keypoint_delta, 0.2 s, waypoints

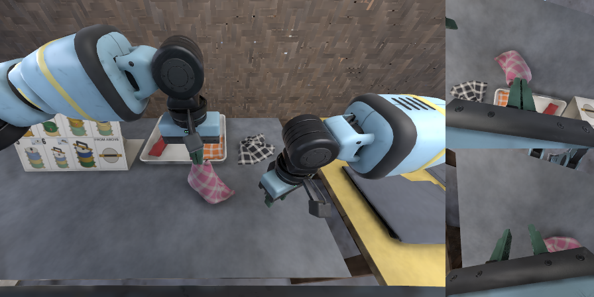R 141 378 181, 0 100 0, -89 0 -45, 34. L -62 281 239, 0 100 0, -100 0 -1, 1. Base. Head 0 46. Camera 1307, 0 72 70, 100 0 0

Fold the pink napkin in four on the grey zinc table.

R496501506499499502501499496 L498502497504500500495500500 B500500500
